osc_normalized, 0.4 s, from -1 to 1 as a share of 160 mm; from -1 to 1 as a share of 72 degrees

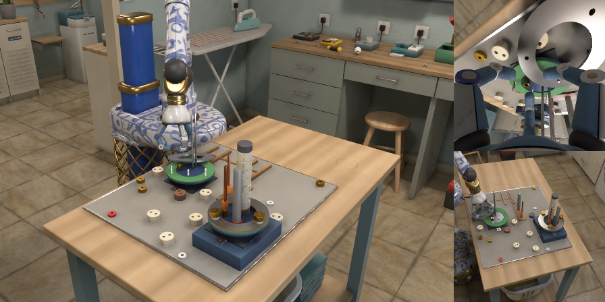R 320 -289 915, 19 -22 -96, 85 53 5, 47, tips 0 -31 133, 27 16 132, -27 16 133. Base. Camera 1191 -1189 1538, -54 72 -45, 80 60 1

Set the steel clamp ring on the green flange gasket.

[0.012, -0.016, -0.050, 0.000, 0.000, 0.000, 0.34, 0.000, 0.000, 0.000, 0.000, 0.000, 0.000, 0.000, 0.000, 0.000, 0.000, 0.000, 0.000]
